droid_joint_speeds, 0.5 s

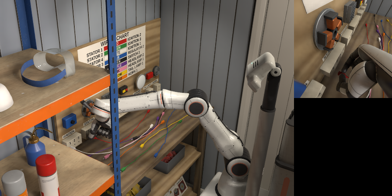R joints -28 30 73 -59 85 109, 744 216 50, 41 22 -89, 8 -98 -21, 0, tips 25 53 155, 26 80 157, 9 64 89, -14 61 79, -31 59 72. Torso joints 277. Base. Camera -291 1284 1011, 50 -74 -45, -83 -56 1

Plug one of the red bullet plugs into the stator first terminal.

[0.02, 0.05, -0.07, 0.00, 0.01, -0.03, 1.00, 0.000, 0.000, 0.000, 0.000, 0.000, 0.000, 0.000, 0.000, 0.000, 0.000, 0.000, 0.000, 0.000, 0.000, 0.000, 0.000, 0.000, 0.000, 0.000]
